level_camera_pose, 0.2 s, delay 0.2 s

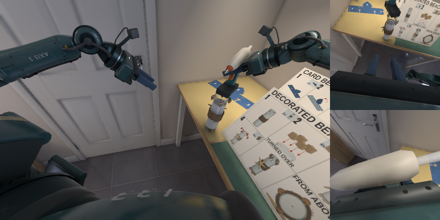R 259 246 496, -58 59 56, 67 -4 74, 54. L -48 246 396, 68 71 17, 25 -1 -97, 32. Base. Camera 566, 0 69 73, 100 0 0
R565562374442559556567496574054 L488562349568571517525499403032 B500500500

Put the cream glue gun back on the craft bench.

R568552371445559559571496570052 L488561349
